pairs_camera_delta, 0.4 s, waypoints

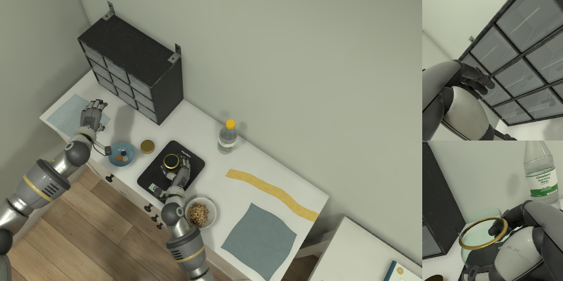R -141 78 1178, -50 -54 68, 79 -60 11, 52, tips 20 5 104, 16 69 105, 3 69 106, -11 68 102, -25 61 91. L -367 -83 1116, 2 -16 99, -10 98 16, 68, tips 12 1 104, 17 -80 105, 3 -80 105, -10 -80 102, -23 -81 90. Camera 1991, 5 -40 -92

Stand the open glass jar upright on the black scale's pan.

R: position x=-1 y=+5 z=+12 rotation rx=+0.0 ry=+0.1 rz=-0.1 grip=-15 thumb thumb_x=-1 thumb_y=+53 thumb_z=-20 index index_x=+0 index_y=-33 index_z=-9 middle middle_x=+1 middle_y=-21 middle_z=-6 ring ring_x=+1 ring_y=-6 ring_z=-1 little little_x=+2 little_y=-1 little_z=+0 | L: position x=+0 y=+0 z=+0 rotation rx=-0.1 ry=+0.1 rz=+0.0 grip=+1 thumb thumb_x=+0 thumb_y=+0 thumb_z=+0 index index_x=+0 index_y=-1 index_z=+0 middle middle_x=+0 middle_y=-1 middle_z=+0 ring ring_x=+0 ring_y=+0 ring_z=+0 little little_x=+0 little_y=+0 little_z=+0
